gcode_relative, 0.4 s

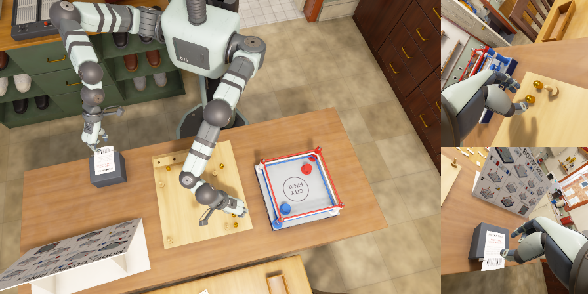R 563 -169 193, 0 1 -100, 100 0 0, 19, tips 13 17 105, 13 61 105, 5 36 62, -8 34 55. L 585 356 61, -1 1 -100, 23 -97 -1, 31, tips 13 -18 104, 20 -61 106, 6 -61 105, -9 -34 55. Base. Camera 790 398 1137, -37 -16 -92, -38 93 -1

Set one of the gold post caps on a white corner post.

T1 G91 G1 X0.0 Y0.0 Z0.0 A0.0 B0.0 C0.0 S18.7
T2 G91 G1 X-1.8 Y0.6 Z-9.2 A0.1 B-0.4 C0.0 S31.0
